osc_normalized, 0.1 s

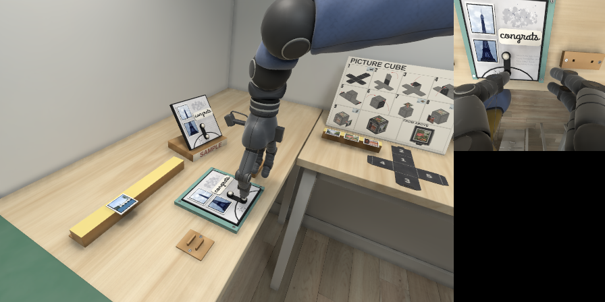R 514 -688 53, 0 0 -100, -31 -95 0, 74, tips 0 -49 176, 15 48 178, -15 47 178. Base. Camera 517 -213 415, 12 -84 -52, -98 -18 7

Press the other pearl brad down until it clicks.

[0.000, 0.005, -0.021, 0.000, 0.000, 0.000, 0.03, 0.000, 0.000, 0.000, 0.000, 0.000, 0.000, 0.000, 0.000, 0.000, 0.000, 0.000, 0.000]
